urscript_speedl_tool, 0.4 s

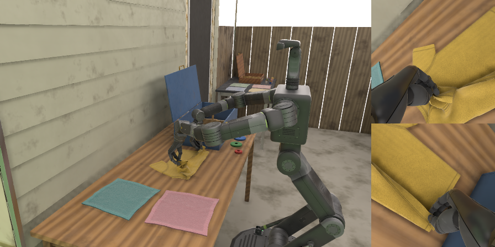R 106 748 1745, 55 81 -20, -76 59 28, 0, tips 16 45 122, 19 59 125, 4 55 124, -12 51 122, -27 53 109. L -25 736 1524, 38 92 -14, 86 -40 -31, 0, tips 14 -64 114, 21 -47 122, 2 -54 124, -12 -50 121, -28 -53 109. Base. Camera 1572, 0 31 95, 100 -1 0

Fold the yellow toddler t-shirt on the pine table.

speedl(in_tool([-0.001, -0.043, 0.019, 0.00, 0.00, 0.00]), a=5) # right
rq_move(255) # right
set_thumb([0.000, 0.000, 0.000]) # right
set_index([0.000, 0.000, 0.000]) # right
set_middle([0.000, 0.000, 0.000]) # right
set_ring([0.000, 0.000, 0.000]) # right
set_little([0.000, 0.000, 0.000]) # right
speedl(in_tool([-0.002, 0.064, 0.005, 0.00, 0.00, 0.00]), a=5) # left
rq_move(255) # left
set_thumb([0.000, 0.000, 0.000]) # left
set_index([0.000, 0.000, 0.000]) # left
set_middle([0.000, 0.000, 0.000]) # left
set_ring([0.000, 0.000, 0.000]) # left
set_little([0.000, 0.000, 0.000]) # left
set_base([0.000, 0.000, 0.000])
